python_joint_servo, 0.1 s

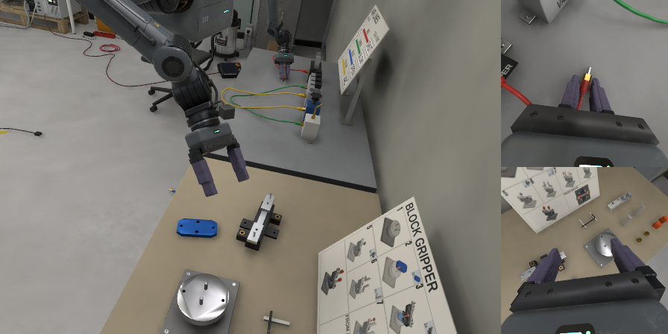R joints 9 113 -39 133 -26 -39 -56, 414 -508 1081, 64 -31 -70, -26 -95 18, 94. L joints 3 84 -97 54 45 54 -111, 159 675 840, 37 -49 -79, -79 -61 0, 23. Torso joints 506. Base. Camera 633 -1005 1556, -26 74 -62, 90 42 13
right.servo_j([0.162, 1.973, -0.685, 2.325, -0.447, -0.675, -0.985])
right.gripper.move(0.094)
left.servo_j([0.057, 1.470, -1.688, 0.942, 0.792, 0.934, -1.937])
left.gripper.move(0.023)
torso.move(0.506)
base.move(0.000, 0.000, 0.000)

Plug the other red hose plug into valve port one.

left.gripper.move(0.000)
